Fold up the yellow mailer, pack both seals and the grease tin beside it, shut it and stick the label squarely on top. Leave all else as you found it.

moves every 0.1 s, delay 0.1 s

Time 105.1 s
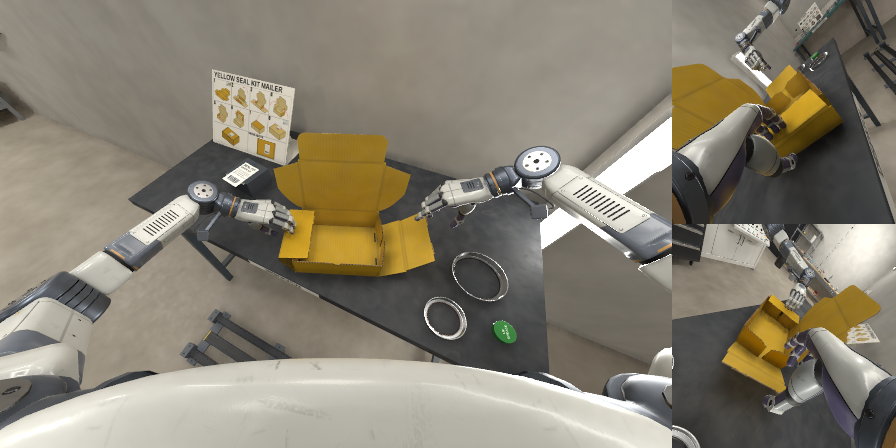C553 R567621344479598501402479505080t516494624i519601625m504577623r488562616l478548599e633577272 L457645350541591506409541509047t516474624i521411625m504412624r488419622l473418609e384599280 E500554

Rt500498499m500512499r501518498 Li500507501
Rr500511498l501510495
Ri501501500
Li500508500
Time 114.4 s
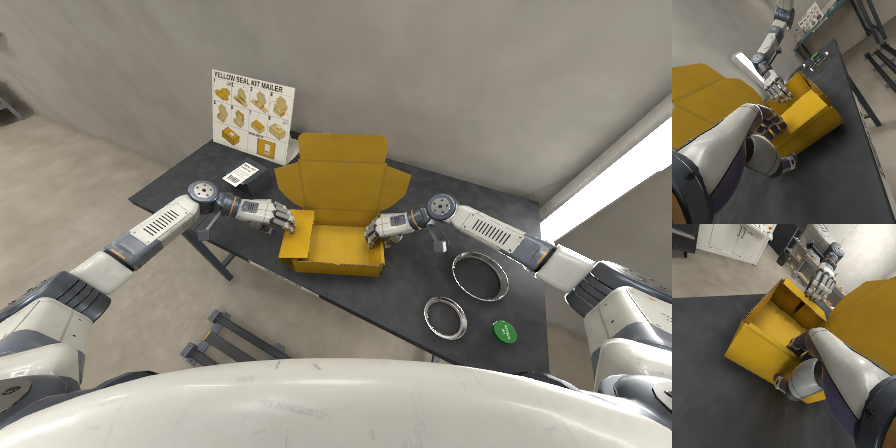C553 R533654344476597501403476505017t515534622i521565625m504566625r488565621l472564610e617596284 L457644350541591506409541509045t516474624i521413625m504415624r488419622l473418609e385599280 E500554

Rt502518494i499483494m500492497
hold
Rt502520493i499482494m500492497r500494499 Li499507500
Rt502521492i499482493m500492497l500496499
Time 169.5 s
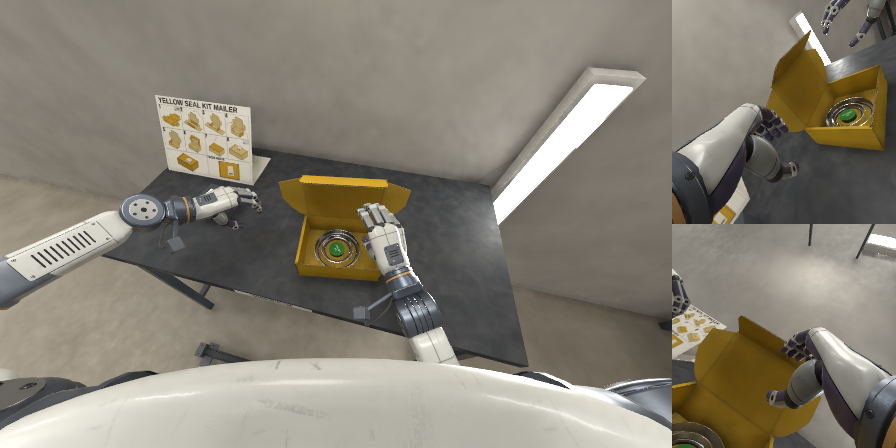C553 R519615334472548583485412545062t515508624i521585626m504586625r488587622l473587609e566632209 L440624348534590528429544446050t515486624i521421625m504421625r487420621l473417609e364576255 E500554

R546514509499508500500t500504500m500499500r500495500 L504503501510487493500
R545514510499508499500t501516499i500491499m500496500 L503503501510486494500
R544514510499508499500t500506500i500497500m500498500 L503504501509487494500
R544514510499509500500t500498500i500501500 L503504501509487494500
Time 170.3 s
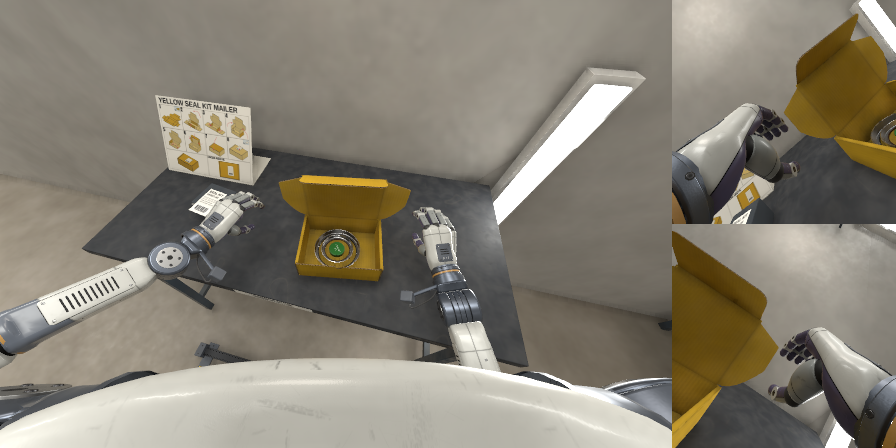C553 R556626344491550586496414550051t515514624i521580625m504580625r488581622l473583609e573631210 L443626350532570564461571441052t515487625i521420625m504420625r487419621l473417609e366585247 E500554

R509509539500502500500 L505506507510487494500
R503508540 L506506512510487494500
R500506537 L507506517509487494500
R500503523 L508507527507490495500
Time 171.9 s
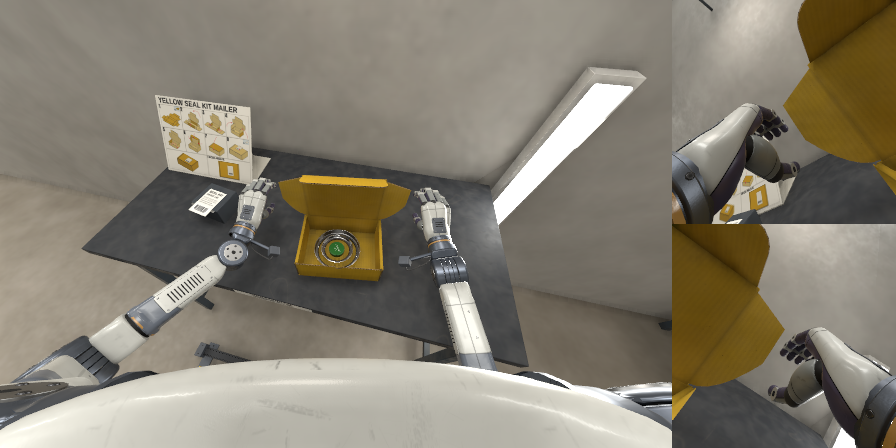C553 R559631365494551586497414550052t515514624i521580625m504580625r488581622l473583609e570637231 L451631374518550585489587451052t515487625i521420625m504420625r487419621l473417609e390617256 E500554

R491500499 L508500497
R495500496 L505500495
R495500493i501500500 L505500492
R494499489 L504500487
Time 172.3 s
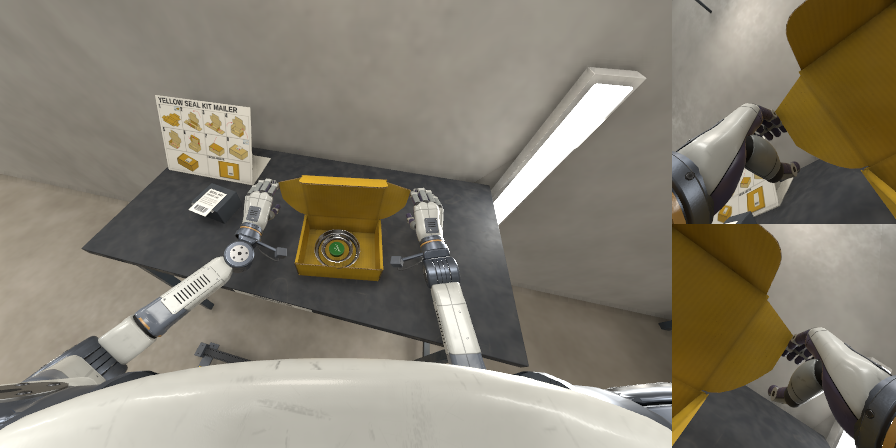C553 R556631365494551586498414551052t515514624i520580625m504580625r488581622l473583609e568637230 L454631373518550585490587451052t515487625i520420625m504420625r487419621l473417609e391618256 E500554

R493499485 L505500484
R491500484 L506500482
R489500484 L508501482
R487499483i503501500 L510500480i503498501
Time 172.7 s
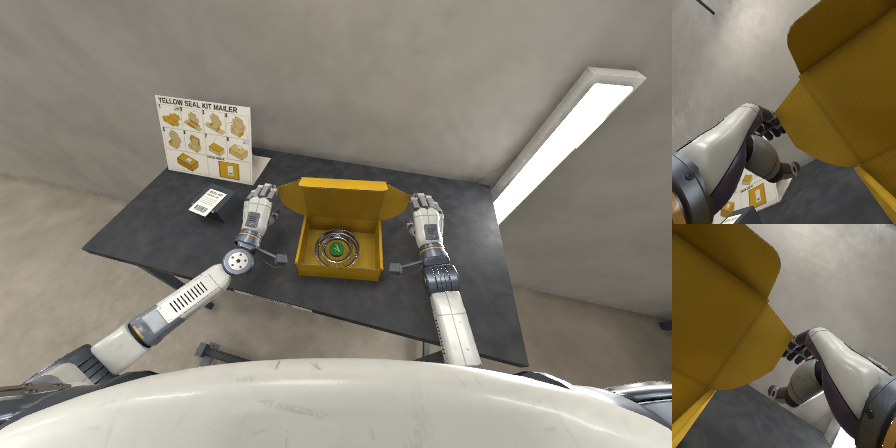C553 R554632359494551586498414551051t515514624i519580625m504580625r488581622l473583609e566637225 L455631367518550585491587451051t515487625i518421625m504420625r487419621l473417609e390618252 E500554

R486499481i503501500 L511501479
R484500482i504501500 L513501480i503499501
R481500484 L516500481i503500500
R477500486 L522500482e506505495
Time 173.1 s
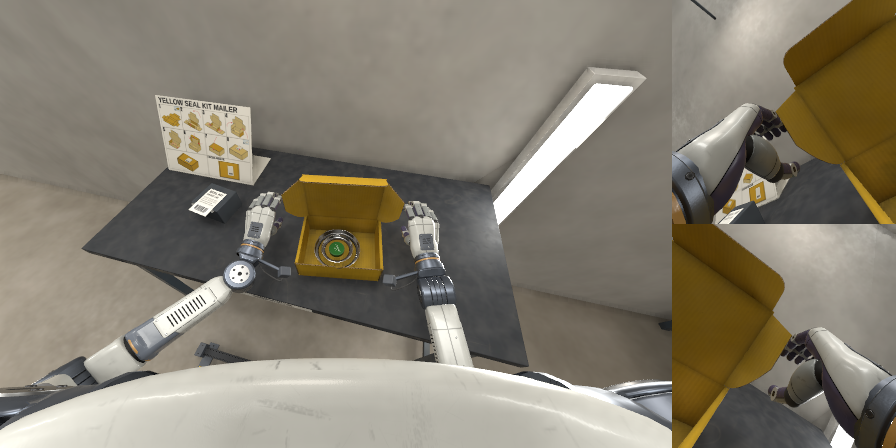C553 R549631352494551586498414551052t515514624i521580625m504580625r488581622l473583609e561635217 L459631359518550585490587451052t515487625i520419626m504420625r487419621l473417609e390618248 E500554

R474500488 L525500483
R473497494i500501500 L526497489
R479493499500499499500 L521494495499501500500
R505493500499495499500i499501500 L496494500498505501500
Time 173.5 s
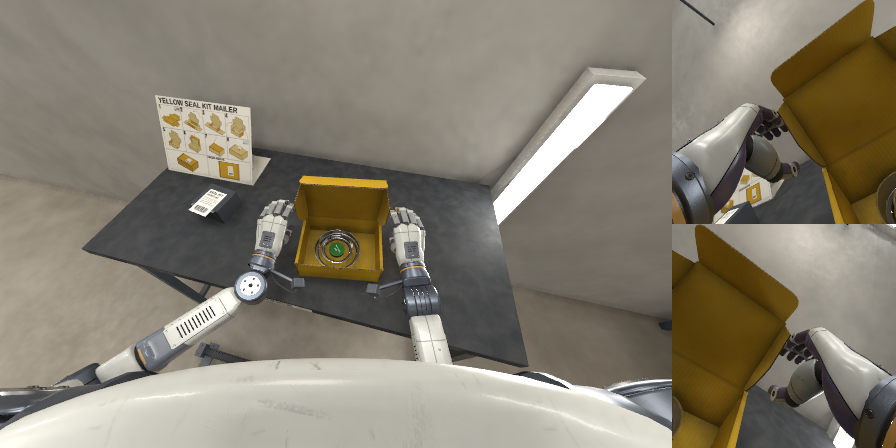C553 R537631347494551586498414551052t515514624i523580625m504580625r488581622l473583609e550634213 L470631353519550585490587451052t515487625i522420626m504420625r487419621l473417609e395622247 E500554

R533495498497491500500 L469495504498509501500i500500499
R546495498497488500500 L457494506497512501500
R542492500497487499500 L460492507497513501500
R527486507496486499500i499500500 L474486511497514502500i499500500
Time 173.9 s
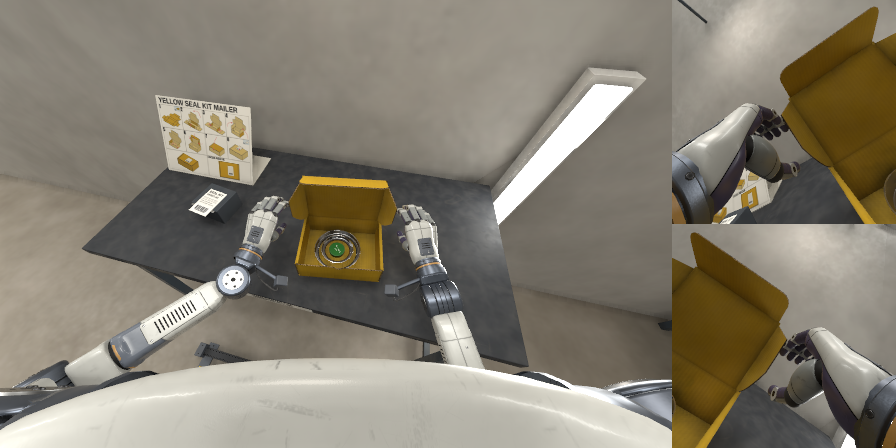C553 R549628347483554583490416553052t515514624i522581625m504580625r488581622l473583609e585630216 L458628354529553579482585450052t515487625i522420625m504420625r487419621l473417609e379608246 E500554

R510481513496485499500 L490481515496515502500
R500478517496484498500 L502477517496516502500
R497478518496484498500 L506477517497516502500
R497479516497486498500 L507479514497514502500
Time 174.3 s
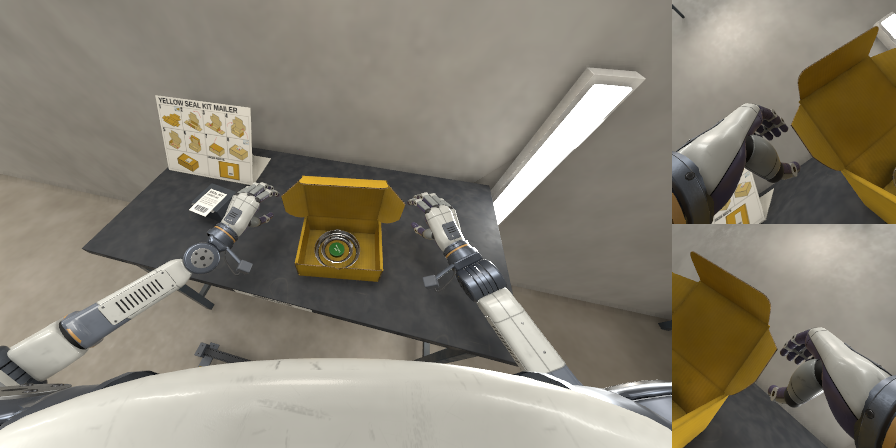C553 R553622351469558575478419554052t515514624i521581625m504580625r488581622l473583609e609620228 L455622359542558570470582451052t515487625i521420625m504420625r487419621l473417609e375601251 E500554

R497482513497488498500 L506482512497512502500
R496483511497489499500 L505483511498511501500
R496482512497489499500 L505483511498511501500
R496483513498489499500 L506483511497511501500e498463529
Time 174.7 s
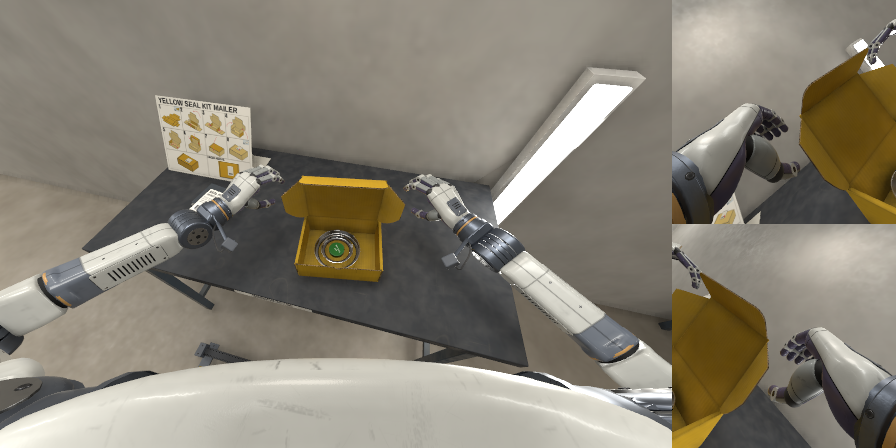C553 R551614357457562565466422552052t515514624i521581625m504580625r488581622l473583609e627602245 L458614364552562559458579455052t515487625i521420625m504420625r487419621l473417609e370585265 E500554

R498486511498491499500 L505485510497510501500e500469523
R500492506 L502491506498506501500e501483513
R500497501500498500500 Le500495503
R499499498500499500500
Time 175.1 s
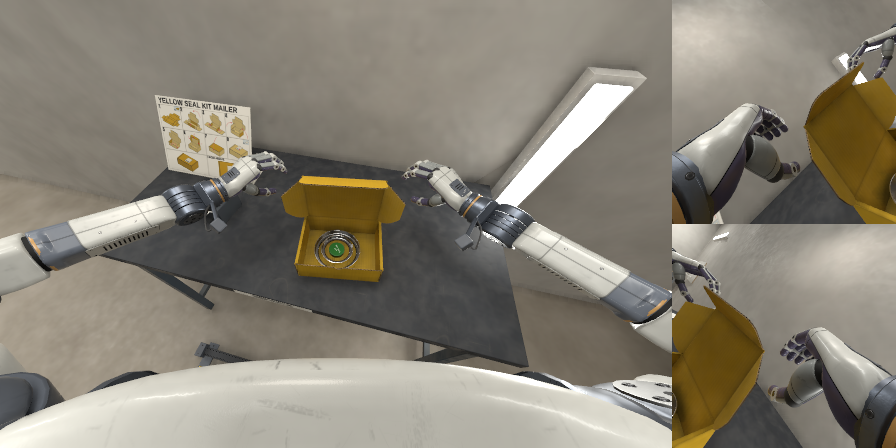C553 R550608360451565558459424550052t515514624i521581625m504580625r488581622l473583609e633587256 L459608368558564550451576458052t515487625i521420625m504420625r487419621l473417609e369573274 E500554

hold
hold
R488502506t500495500i500504500m500504500r500504500l500504500 L514502502t500504500i500496501m500496501r500496500l500497500
R476503511500499500500 L527502504500499500500
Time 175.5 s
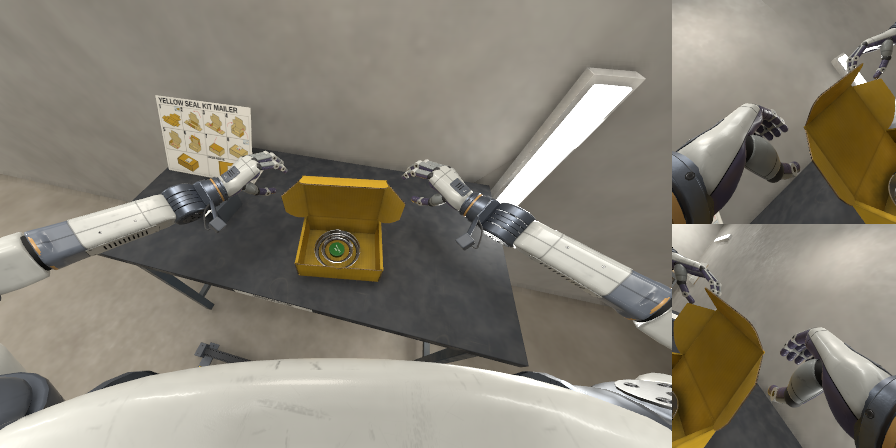C553 R549608361450565558458424549052t515514624i521581625m504580625r488581622l473583609e633587258 L460608368558564550451577458052t515487625i521420625m504420625r487419621l473417609e370574275 E500554

R472503509i500503500 L529503502
R475503503 L524503498i500499500l500499500
R476503498 L522503495
R477503495 L522503492
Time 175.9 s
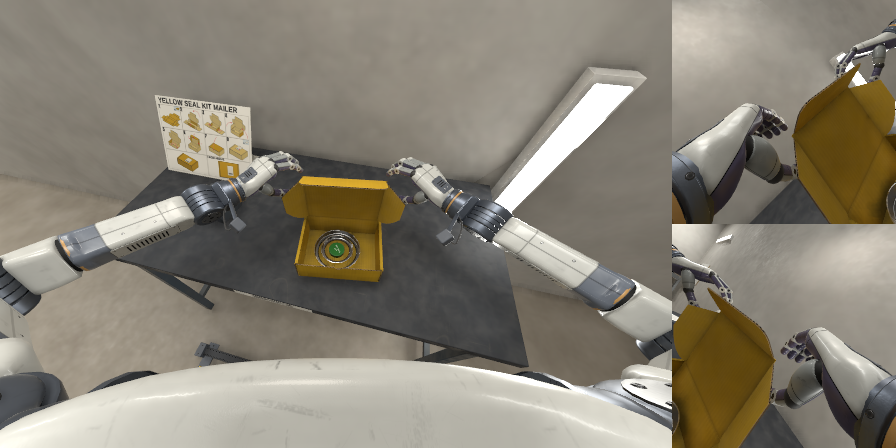C553 R539609363450565557458424549060t515509624i521584625m504584625r488585622l473587609e629593263 L470609368558565550451576457059t514491625i521416626m504416626r487415621l473414609e374582277 E500554

R481506488501500500500 L517506486501500500500
R486510481503500500500t502501501 L511511479503500499500t503499500
R491513476507500500500 L505512474507500499500
R494511472511500500500t504502501 L501511472511500499500t505499500
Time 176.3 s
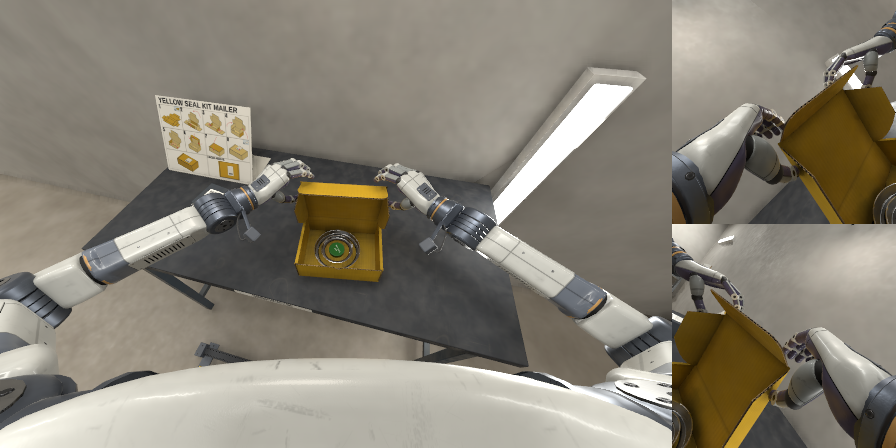C553 R532612359450564558457423548062t512508624i521584625m504584625r488585622l473587609e624602261 L477612363557564551451577459061t512492624i521416626m504416626r487415621l473413609e377593274 E500554

R496512472513500500500t505502500 L499512472513500498500
R497514473514500500500 L499513472514500498500t506499500
R497516473513500499500t506503500 L499515472513500498500t506498500
R498517473512500499500t507503500 L499516473511500498500t507498500
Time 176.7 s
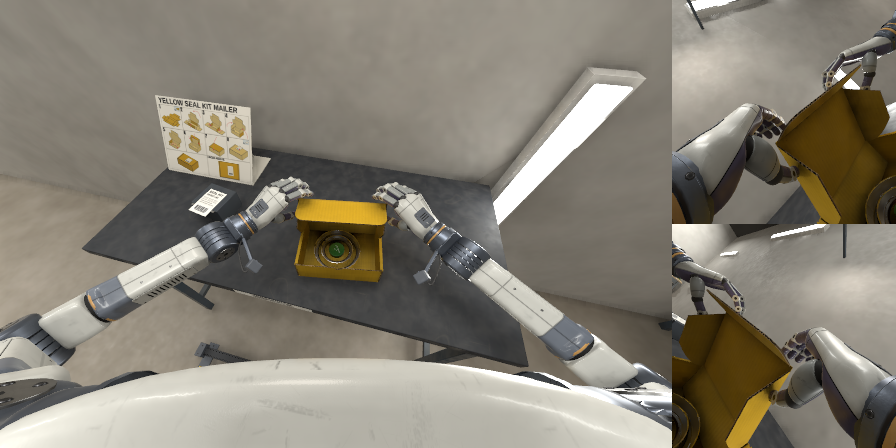C553 R530617347451552570456416531061t512509624i521584625m504584625r488585622l473587609e616615241 L477617350558551563452584475061t513492624i521416626m504416626r487415621l473413609e378604257 E500554

R499517473508500500500e483513463 L498517474507500499500
R500518473t507502501 L496518474504500499500t507498501
R502519474 L494519475t506498501
R504521476 L492522477e494495485
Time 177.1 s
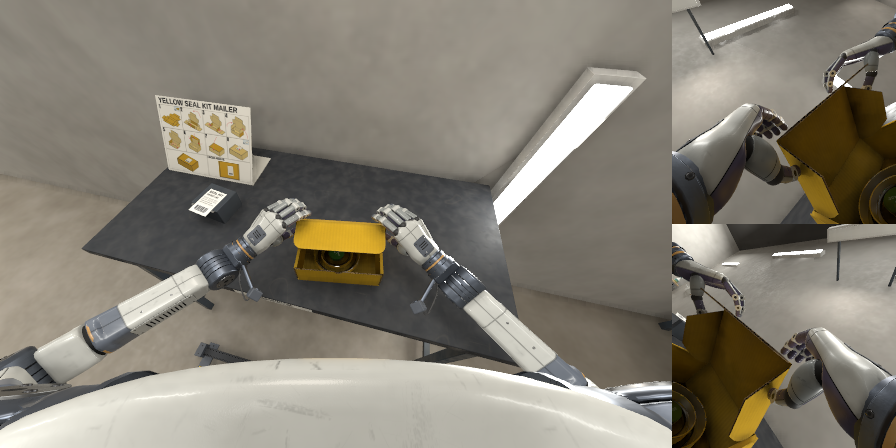C553 R530623337451545575456414524060t515510624i521584625m504584625r488585622l473587609e612618230 L475623341558545568453587483061t515492624i521416626m504416626r487415621l473413609e378606249 E500554

R505522479 L492523480t504498500
R506522482t502500500 L492522483t502499500
R505519486500500500500t498499499 L493519486t498500500
R503515490t496498499 L495515490t496501500
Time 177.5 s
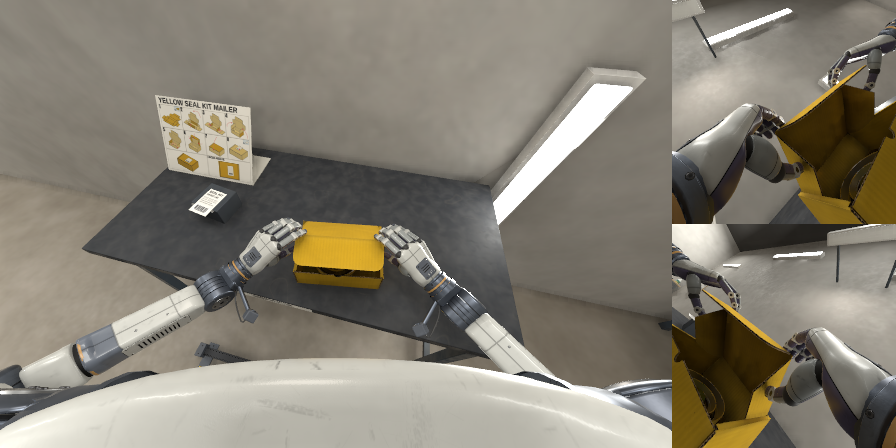C553 R532632328451545575456413524059t520511625i521586625m504584625r488585622l473587609e610617220 L472632333559544568454587483059t520489625i521414626m504416626r487415621l473413609e377605244 E500554

R501509495i500498500 L498509495t496501500
R500503498t497499500 Li499503500
Ri500497500 Li499504499
L500500500
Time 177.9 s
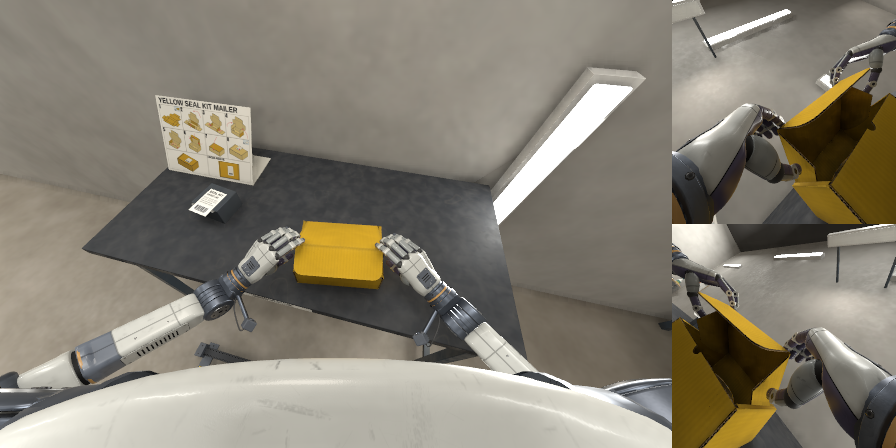C553 R533636325451545575456413524061t516509624i521586625m504584625r488585622l473587609e609617217 L471636330559544568454587483060t516490625i521414626m504416626r487415621l473413609e377605242 E500554

Ri501497500
R500501500e498498500 L499501500e501498500
Re496495500 Le502495501
Re495491500 Li501502500e504492502
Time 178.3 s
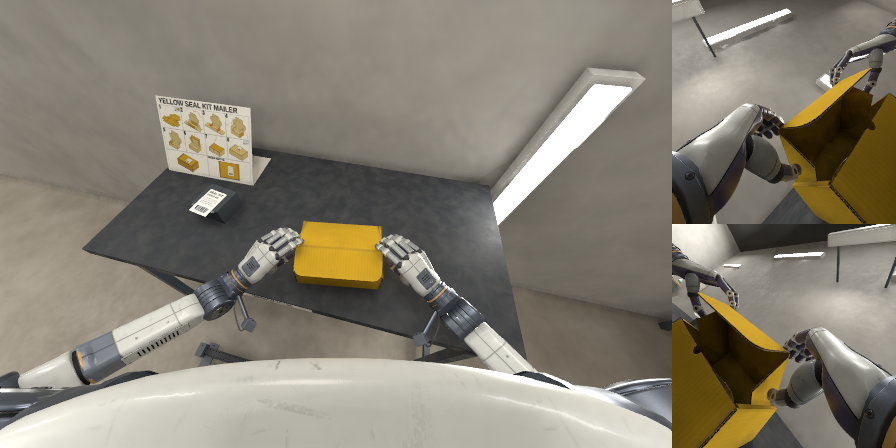C553 R533637325451545575456413524061t515509624i521585625m504584625r488585622l473587609e608618217 L471637330559544568454587483059t516490625i520416625m504416626r487415621l473413609e377606242 E500554

Re494489501 Le505490502
Re494488501 Le505490502
R500500500e495489501 L501500499e505491501
Ri499498500e496491501 Le504492501
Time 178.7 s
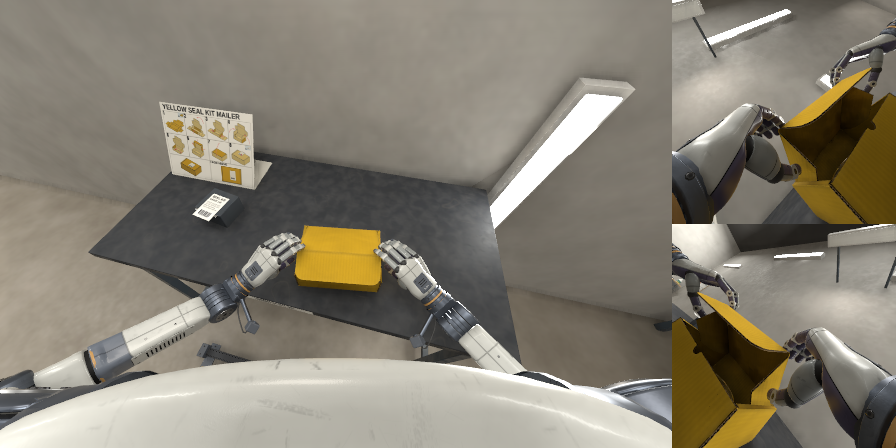C553 R533644325451545575456413523060t515509624i522584625m504584625r488585622l473587609e606619217 L471644330559544568454587483059t516490625i521416625m504416626r487415621l473413609e379608243 E500554

Li500502501
L500500500
hold
hold
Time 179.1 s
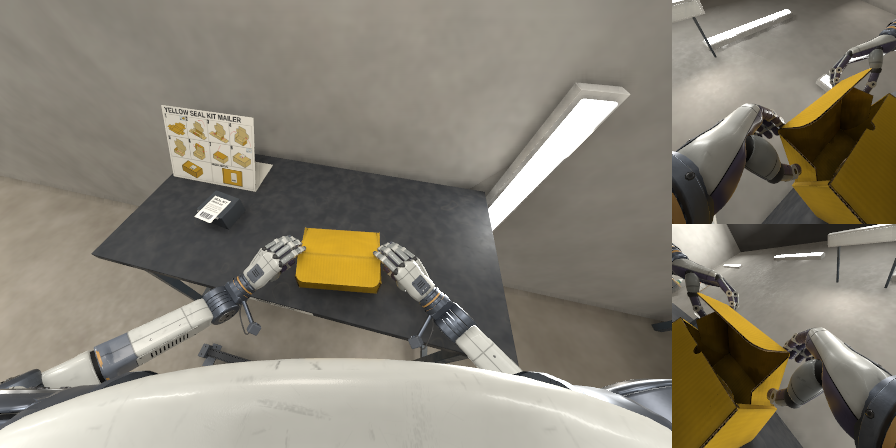C553 R533646325451545575456413524060t515509624i521584625m504584625r488585622l473587609e605620217 L471646330559544568454587483059t516490625i521416626m504416626r487415621l473413609e380609243 E500554

hold
R500500500501500500500t500491500i500510500m500509500r500510500l500508498 L499485508497503502500i500501500
Rt500483500i500517500m500517500r500514500l500514495 L498472518494507504500
Rt500485500i500516500r500513500 L502475529492510506500i500499500
R500500501i501509500r500509500 L508489535489511507500
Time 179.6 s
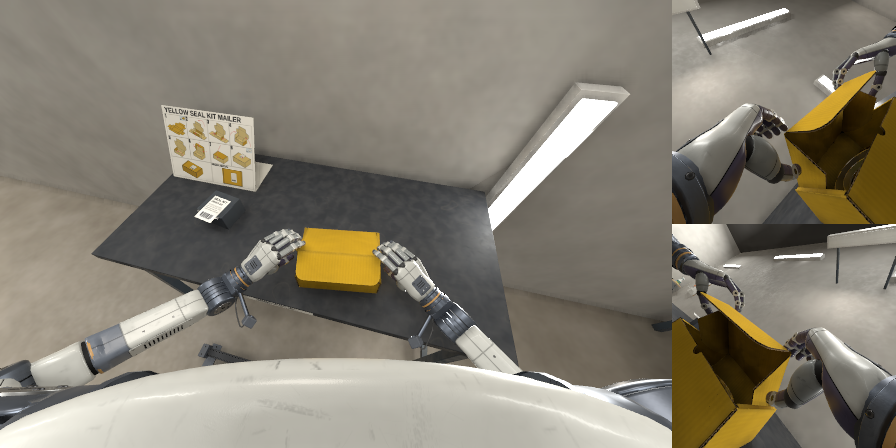C553 R533645325451544575456413523085t515497625i520597626m504596625r488596622l472597606e605620217 L471639335561550561449584482059t516490625i521417626m504416626r487415621l473413609e375601252 E500554

Ri501505499 L510495539488512507500
Ri500501500 L511496539488512508500e507475556
Ri500498500 L512496538488512508500e512475555
R500496499 L515498536488512508500i500499500
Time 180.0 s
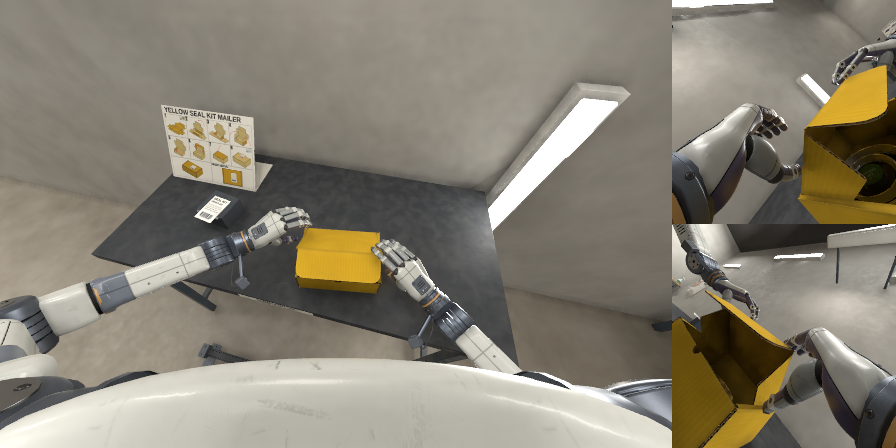C553 R533646325451544575456413523094t515492624i521602625m504601625r488602622l472601604e604620217 L475638350564566541437575478059t516490625i521416626m504416626r487415621l473413609e378592276 E500554

R500477498494500500500 L523501533489513508500
R501455497488500501500 L532504530490513508500
R500444495486500501500 L542510521493512508500
R499444494486500502500 L548515511496511507500
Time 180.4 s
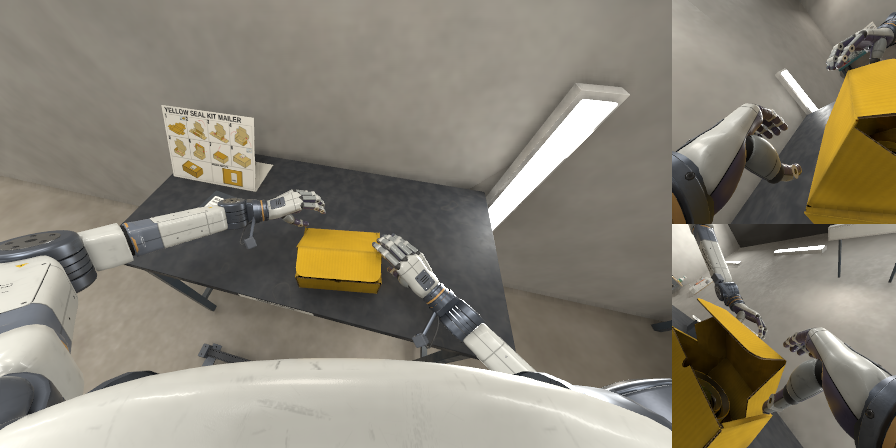C553 R533636325451550571456415530094t515492624i521601625m504601625r488602622l473601604e611615217 L484639361562576520427565480059t516490625i521416626m504416626r487415621l473413609e387584295 E500554

R495446495486500502500 L551518503498510506500
R488452496488500501500 L550518501499509505500
R471473499493501500500 L547519502500508504500
R454494503497501500500 L542521502500507504500
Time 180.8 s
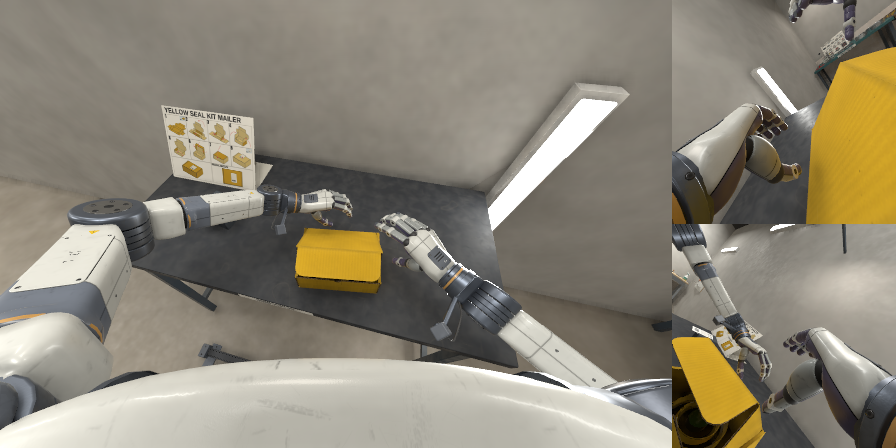C553 R529613322450564559458423548094t515492624i521601625m504601625r488602622l472601604e621608227 L507647364556582506418557490059t516490625i521416626m504416626r487415621l473413609e411585312 E500554

R445503505 L526522501500505503500
R448505504 L510521500
R466503501 L500513499
L499506498t501502500
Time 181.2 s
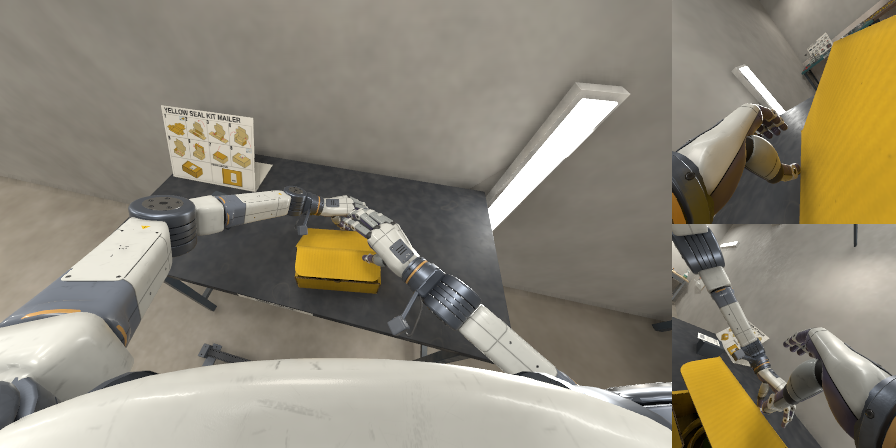C553 R508614323451565558458424549094t515492624i521601625m504601625r488602622l473601604e604624234 L517655365554584503416554495057t514487624i521416626m504416626r487415621l473413609e422589314 E500554

R499501500 Lt502505500
R502501501 Lt502508500
Lt503508500
Lt503508500
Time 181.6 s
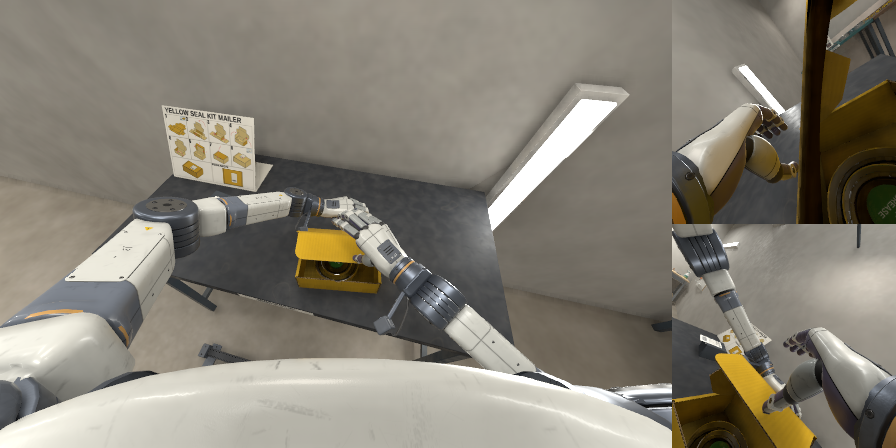C553 R507614323451564558458424549094t515492624i521601625m504601625r488602622l472601604e603625235 L516655365554584503416554495056t513487624i521416626m504416626r487415621l473413609e422589314 E500554

Lt504508500
Lt504509500
Lt504510501
R501501501t500504500i500494500m500495500r500496500l500499501 Lt504511501
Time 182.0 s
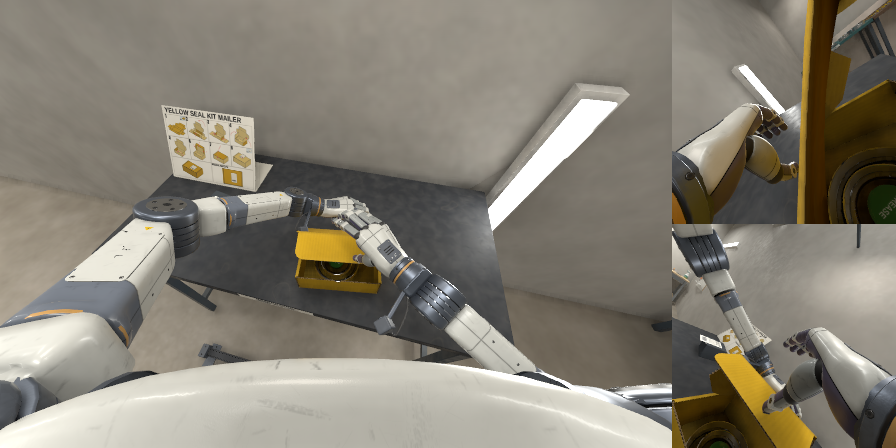C553 R507614323451565558458424549094t515492624i521601625m504601625r488602622l472601604e603625235 L517655365554584503416554495056t514487624i521416626m504416626r487415621l473413609e422589314 E500554

R501505505t500512500i500487500m500487500r500489500l500493503 Lt504511500
R502511510i500488500r500489500l500492504 Lt505512500
R502516509499500499500t500510499i500488500m500488500r500489500l500489504
R501519505498500498500t500511500i500488500m500488500r500489500l500488502 Lt505513500
